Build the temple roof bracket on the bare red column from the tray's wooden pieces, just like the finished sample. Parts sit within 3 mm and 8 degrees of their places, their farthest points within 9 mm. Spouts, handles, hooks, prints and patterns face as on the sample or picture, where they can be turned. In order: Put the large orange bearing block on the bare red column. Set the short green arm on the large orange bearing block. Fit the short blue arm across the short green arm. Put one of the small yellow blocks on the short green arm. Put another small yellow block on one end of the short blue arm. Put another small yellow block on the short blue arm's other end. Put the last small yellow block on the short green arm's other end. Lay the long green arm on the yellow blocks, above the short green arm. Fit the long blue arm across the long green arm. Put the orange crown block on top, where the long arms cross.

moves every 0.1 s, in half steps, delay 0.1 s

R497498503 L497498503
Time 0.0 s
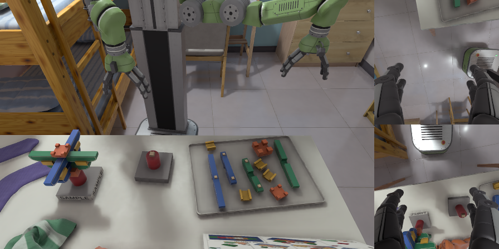C543 R443620424500600500598500482126t518426647i518574647m482574647r482426647e414579492 L610621448500600500402500518126t518574647i518426647m482426647r482574647e543573485

B502503502
B508512509
B516523518
B523535526
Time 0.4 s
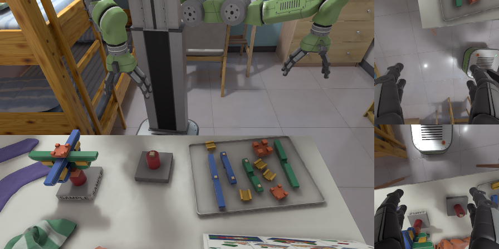C543 R446620422501600500599499484126t518426647i518574647m482574647r482426647e416578491 L613619449501600500401501516126t518574647i518426647m482426647r482574647e545573484

B528544532
B532551537
R507502498 L507504498 B534553539
B534553539
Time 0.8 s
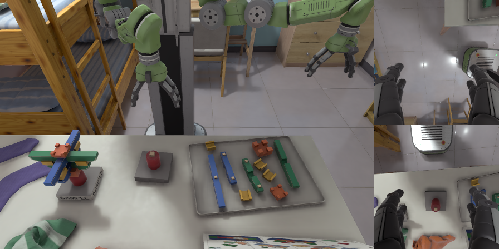C543 R475620406500600500600500494126t518426647i518574647m482574647r482426647e436578474 L638621449500600500400500506126t518574647i518426647m482426647r482574647e565573479

B532549536
B528543532
B522534526
B515524518
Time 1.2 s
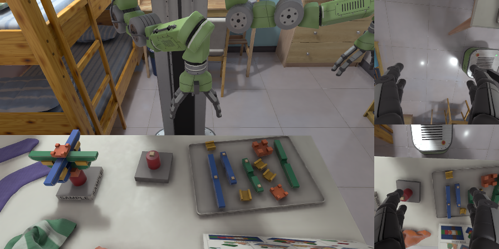C543 R507621393500600500600500504126t518426647i518574647m482574647r482426647e461579456 L665621453500600500400500496126t518574647i518426647m482426647r482574647e589572475

R493496505 B508512509
hold
hold
hold
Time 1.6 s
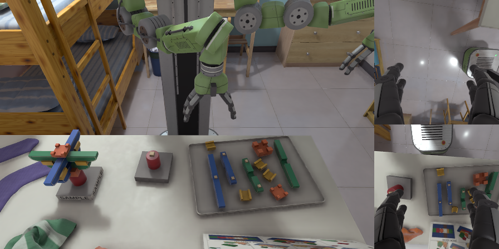C543 R514620391500600500600500506126t518426647i518574647m482574647r482426647e469578451 L670621455500600500400500494126t518574647i518426647m482426647r482574647e596572474

hold
hold
hold
hold
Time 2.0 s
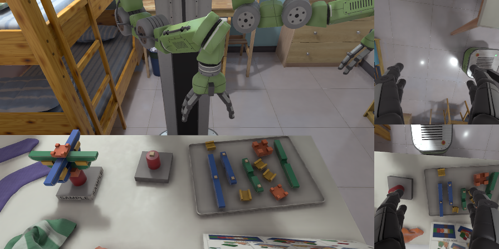C543 R514620391500600500600500506126t518426647i518574647m482574647r482426647e470578451 L670621454500600500400500494126t518574647i518426647m482426647r482574647e597573474

hold
hold
hold
R475498486500502500500 L490504494500502500500t500496500i500504500m500504500r500496500
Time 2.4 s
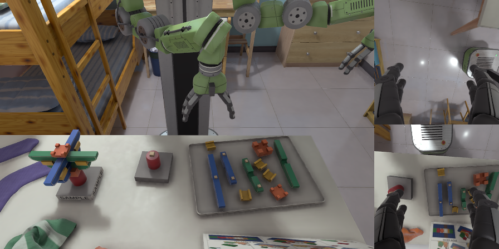C543 R514620391500600500600500506126t518426647i518574647m482574647r482426647e470578451 L670620454500600500400500494126t518574647i518426647m482426647r482574647e596572474

R451498468500504500500 L478512483500504500500t500490500i500510500m500510500r500490500
R425496455500510500500 L454520465500512500500t500488500i500512500m500512500r500488500
R408494450500518500500 L430526449500520500500t500490500i500511500m500511500r500489500
R396494451500528500500 L420528443500528500500t500493500i500511500m500511500r500489500
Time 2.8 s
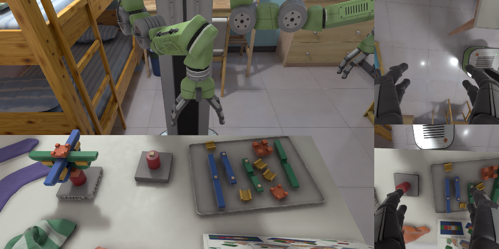C543 R503620384500600500600500501126t518426647i518574647m482574647r482426647e467578449 L664624449500600500400500500110t518563647i518437647m482437647r482563647e593575473

R394494454500532500500 L417528443500534500500t500494500i500511500m500511500r500489500
R394494460499534501500 L419528444499536501500t500495500i500511500m500511500r500489500
R393494467499534501500 L420530445499538501500t500494500i500511500m500511500r500489500
R391494473499534501500 L422530447499538501500t500493500i500510500m500510500r500490500
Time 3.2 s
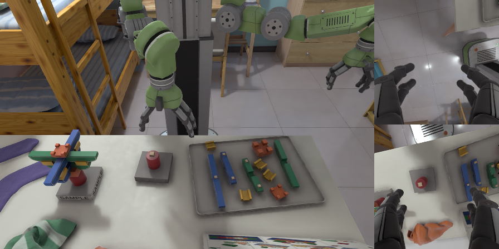C543 R480619374500600501597500478126t518426647i518574647m482574647r482426647e459578445 L647630437501600500403500524090t518555647i518449647m482449647r482551647e580581471

R387494477499536501500e464494489 L418528448499536501500t500492500i500504500m500504500r500496500
R386494484499536501500e464494492 L415528448499536501500t500492500i500504500m500504500r500496500
R385494491499534501500e464496495 L416528450500536500500t500501500i500505500m500505500r500495500
R384496499500534500500e462498498 L415530451500538500500t500489499i500523496m500523496r500477496
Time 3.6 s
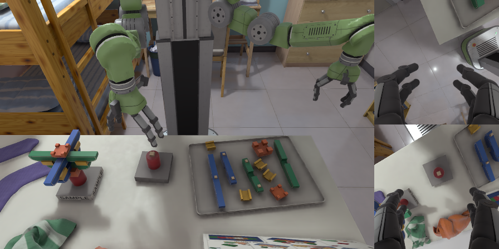C543 R457618370500600500589500454126t518426647i518574647m482574647r482426647e452577443 L630637425500600500413500549074t518546647i518456647m482456647r482544647e569586471

R384494504500534500500e462496501 L415528451499538501500t500499500i500501500m500501500r500499500
R386494511499534501500e462496504 L415530454499536501500t500496500i500495500m500495500r500505500
R386494517500534503500 L414530456499536501500
R388498524501536501500 L412530457499536501500i500494500m500494500r500506500
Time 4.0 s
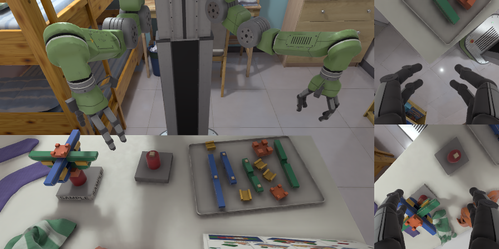C543 R433617371501600500574499433126t518426647i518574647m482574647r482426647e443576444 L612643415501600500429500571066t518543647i518461647m482461647r482539647e561589472

R388500527500536500500 L412528457499538501500
R389502532499534501500 L412528457499538501500
R392502538500532503500 L413528460499536501500
R399504542500526503500 L411530461499536501500
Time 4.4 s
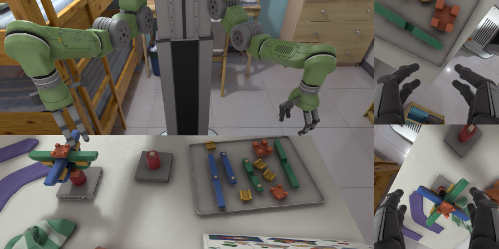C543 R409617377501600500555499416126t518426647i518574647m482574647r482426647e435577446 L593649406500600500451500587069t518543647i518458646m482458646r482542646e555593473

R408506541501520501500 L411530461499534501500
R426506536500512500500 L414528464499528501500
R445504526 L423524469499520501500
R471500515 L438520477499510501500
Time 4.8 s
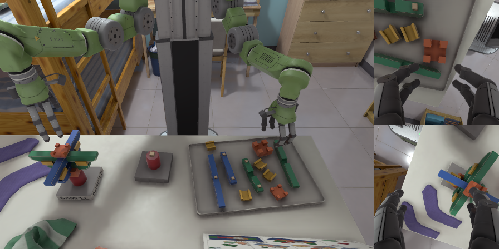C543 R391619384501600500544499410126t518426647i518574647m482574647r482426647e429578448 L574656398500600500472500596069t518543647i518458646m482458646r482542646e552596472

L455514484
L475508492
hold
hold
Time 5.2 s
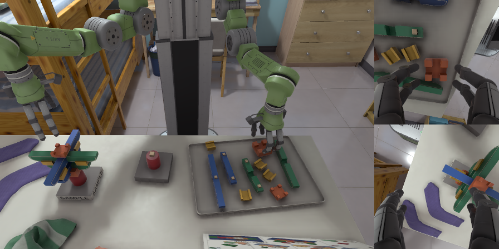C543 R389619385501600500544500410126t518426647i518574647m482574647r482426647e427578448 L566658394500600500475500597069t518543647i518458646m482458646r482542646e550598470

L503498503500502500500
hold
L500498503500500500500
L500500503
hold
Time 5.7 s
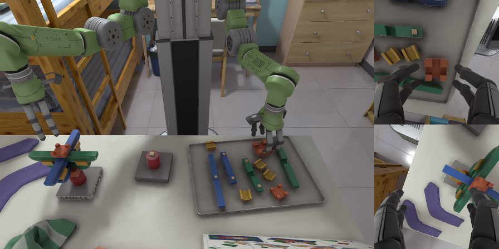C543 R389619385501600500544500410126t518426647i518574647m482574647r482426647e427578448 L566658395500600500475500597069t518543647i518458646m482458646r482542646e550598470

hold
R503496503
hold
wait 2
R500498503 L504516501
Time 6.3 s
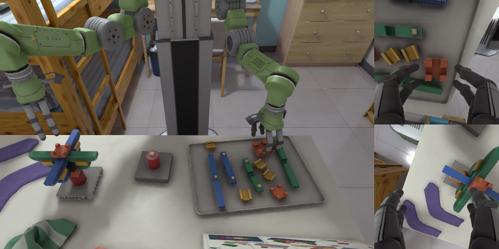C543 R389618385501600500544500410126t518426647i518574647m482574647r482426647e427578449 L566658395500600500475500597069t518543647i518458646m482458646r482542646e550598470

L506532500
L504534501
L503524500t500497499i500503500m500503500r500497500
L501514501t500492500i500509500m500509500r500491500e500500500
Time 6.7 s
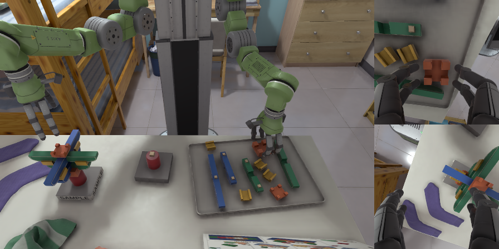C543 R389618385501600500544500410126t518426647i518574647m482574647r482426647e427578449 L567663394500600500475500597069t518543647i518458646m482458646r482542646e550599470

L500506503t500488500i500512500m500512500r500488500e500498500
Lt500496500i500506500m500506500r500494500e500498500
Lt500484497i500523495m500523495r500477495
Lt500472490i500539485m500539485r500461485
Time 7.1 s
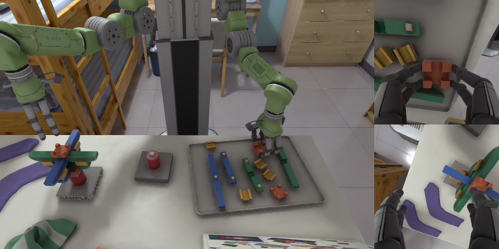C543 R389618385501600500544500410126t518426647i518574647m482574647r482426647e427578449 L567665394500600500475500597052t518534647i518466647m482466647r482534647e550600470

Lt500464486i500548477m500548477r500451477
Lt500466486i500546478m500546478r500453478
L501494501t500469488i500544480m500544480r500456480
L501472501t500471489i500542482m500542482r500459482
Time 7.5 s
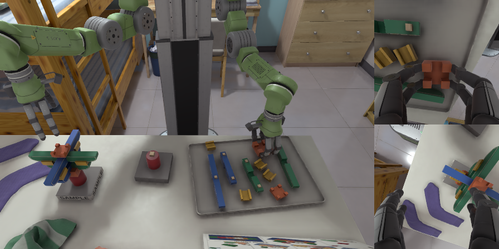C543 R389618385501600500544500410126t518426647i518574647m482574647r482426647e427578449 L567665394500600500475500597048t518532646i518468646m482468646r482532646e550600470

L497446500t500473491i500540484m500540484r500461484
L471428496500504500500i500539484m500539484
L446426492500512500500t500474491i500539485m500539485r500462485
L433444491500522500500i500538485
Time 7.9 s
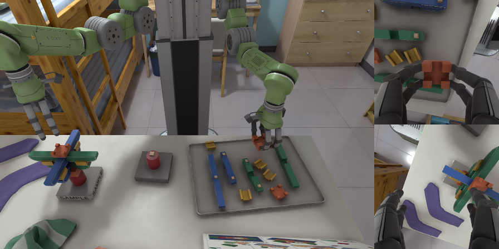C543 R389618385500600500544500410126t518426647i518574647m482574647r482426647e427578449 L563654394500600500477500597048t518532646i518468646m482468646r482532646e550597470

L433462488500532500500m500538485r500463485
L437478490501538501500
L443482492501540501500
L446484492500538500500
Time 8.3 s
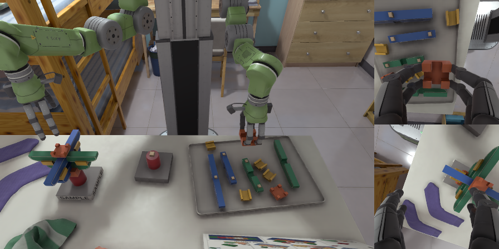C543 R389618385501600500544500410126t518426647i518574647m482574647r482426647e427578449 L549647391500600500501500600048t518532646i518468646m482468646r482532646e547593469

L446484492499538501500
L447484493499538501500
L447482493500538500500
L446482492500538500500
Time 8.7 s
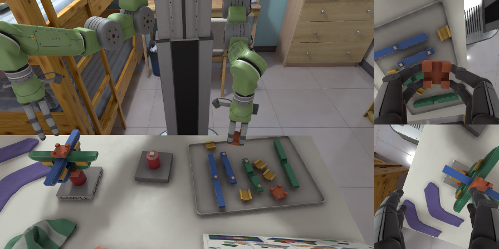C543 R389618385500600500544500410126t518426647i518574647m482574647r482426647e427578449 L538644390500600499528500596048t518532646i518468646m482468646r482532646e545591467

L446484492500538503500
L446484492500540503500
L446484492500540500500
L447484493500538500500
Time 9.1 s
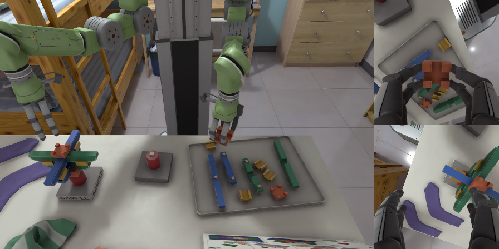C543 R389618385501600500544500410126t518426647i518574647m482574647r482426647e427578449 L526640387500600500555500584048t518532646i518468646m482468646r482532646e542589463

L447482493499538501500
L447482493499538501500
L447484493500538500500
L447484490501538501500
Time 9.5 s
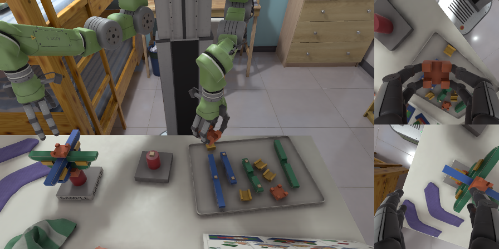C543 R389618385501600500544500410126t518426647i518574647m482574647r482426647e427578449 L514637386500600500576500565048t518532646i518468646m482468646r482532646e538586460

L447482490500538503500
L447482493499538501500
L447484493499538501500
L447484493500538500500
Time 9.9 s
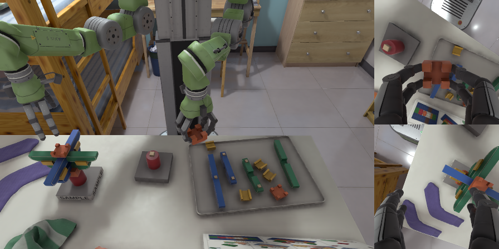C543 R389618385501600500544500410126t518426647i518574647m482574647r482426647e427578449 L503634384500600500591500542048t518532646i518468646m482468646r482532646e533583455

L447482493500540500500
L447484493499538501500
L446486492499538501500
L439484491499538501500
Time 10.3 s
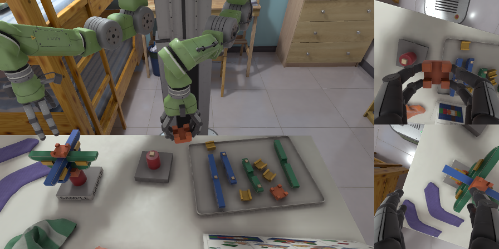C543 R389618385501600500544500410126t518426647i518574647m482574647r482426647e427578449 L491631382500600500599500515048t518532646i518468646m482468646r482532646e527580450

L430484489500536500500
L421486486501526501500e453468466
L418490487500516503500e450472466
L431494490e459480474
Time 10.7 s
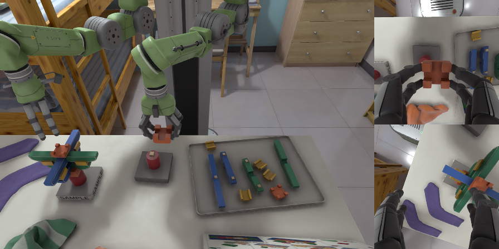C543 R389618385500600500544500410126t518426647i518574647m482574647r482426647e427578449 L475628379500600501600500492048t518532646i518468646m482468646r482532646e519574444

L453496496499502501500
L477496499
hold
hold
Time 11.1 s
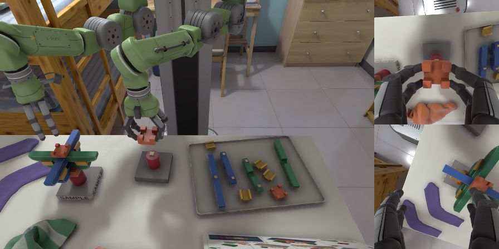C543 R389619385501600500544500410126t518426647i518574647m482574647r482426647e428578449 L466628377500600501600500490048t518532646i518468646m482468646r482532646e512571440

hold
hold
hold
L503498503
hold
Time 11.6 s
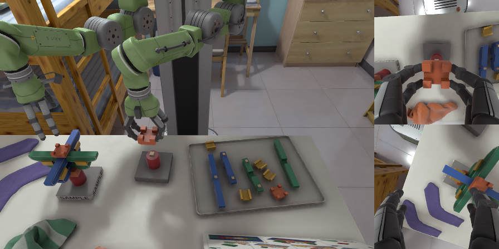C543 R389618385501600500544500410126t518426647i518574647m482574647r482426647e427578449 L466628377500600500600500490048t518532646i518468646m482468646r482532646e512571440

hold
hold
L503518503
L502540504499500499500
L502554504
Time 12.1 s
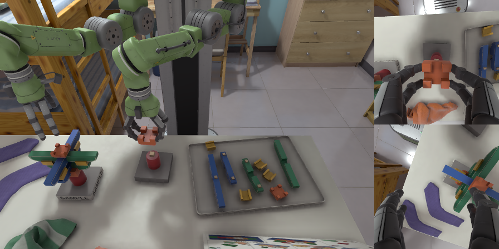C543 R389618385501600500544500410126t518426647i518574647m482574647r482426647e428578449 L467629377500600500600500490048t518532646i518468646m482468646r482532646e512572440

L501554501
L501546501
L501534501
L501524501t500475492
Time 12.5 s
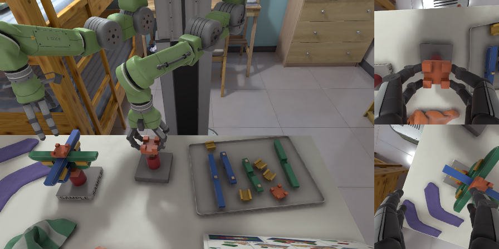C543 R389618385501600500544500410126t518426647i518574647m482574647r482426647e427578449 L467641378501600500600499490048t518532646i518468646m482468646r482532646e512578440

L503516503
L503512503497500500500
L502514504
L503516505
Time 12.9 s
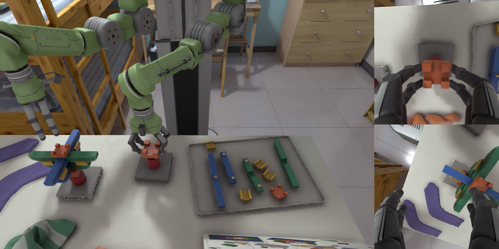C543 R389618385501600500544500410126t518426647i518574647m482574647r482426647e428578449 L467645377500600499600500490048t518532646i518468646m482468646r482532646e512580441

L504516504
L504512504
hold
hold
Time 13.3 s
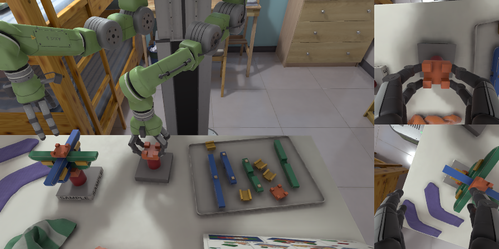C543 R389618385501600500544500410126t518426647i518574647m482574647r482426647e427578449 L467647377500600499600500490048t518532646i518468646m482468646r482532646e512581441

L504502504t500487497i500521495m500521495r500480495
L503498503t500499500i500501500m500501500r500499500
Lt500501500i500499500m500499500r500501500
Lt500501500i500499500m500499500r500501500
Lt500501500i500499500m500499500r500501500
L503494503t500495499i500508499m500508499r500492499
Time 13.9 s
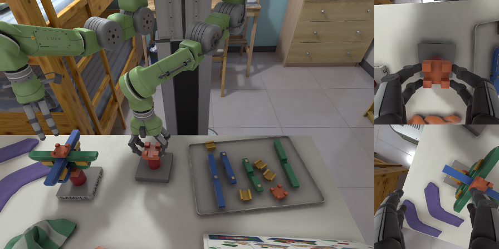C543 R389618385501600500544500410126t518426647i518574647m482574647r482426647e427578449 L467647377500600499600499490053t518534646i518465646m482465646r482534646e512581441

L509472502t500480495i500528492m500528492r500472492
L518452500t500468489i500545482m500545482r500456482
L553450494500498500500t500465486i500549476m500549476r500452476
L589468490500494500500i500548477m500548477r500452477
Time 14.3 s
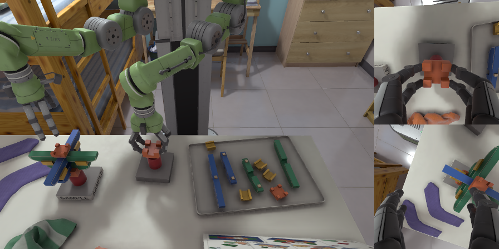C543 R389619385501600500544500410126t518426647i518574647m482574647r482426647e427578449 L468642377500600499600499490048t518532646i518468646m482467646r482532646e513580441

L611490489501490501500
L615506487501488501500m500542480r500458480
L617518486501486499500m500542479
L614526486501486499500
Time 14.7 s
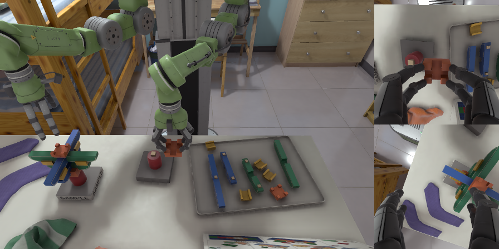C543 R389618385501600500544500410126t518426647i518574647m482574647r482426647e427578449 L489639374499600499600501497047t518531646i518468646m482472646r482528645e524582444

L611530486501486499500
L610532488499488499500
L611534489499488499500
L611536489501486499500
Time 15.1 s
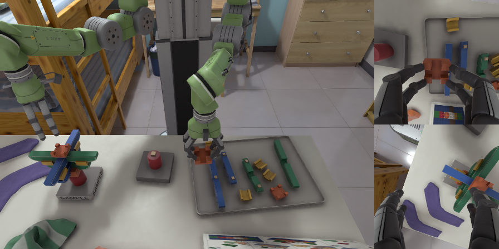C543 R389618385501600500544500410126t518426647i518574647m482574647r482426647e427578449 L512645371500600499600500506047t518531646i518468646m482472646r482528645e534586446

L610536488501486499500
L608536486499486499500
L603534487499488499500
L594530490499490499500
